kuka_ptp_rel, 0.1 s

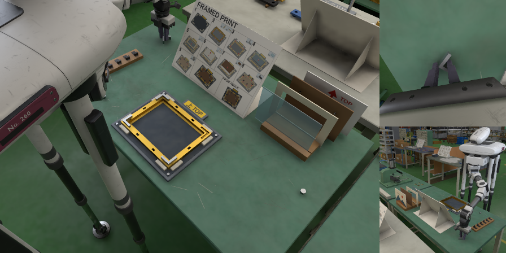R joints -41 89 111 50 76 74 2, 881 196 20, -1 -1 -100, -16 -99 1, 21. Torso joints 672. Base. Camera -120 -540 931, 52 31 -80, 51 -86 1

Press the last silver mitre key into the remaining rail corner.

GRIP(0.2)
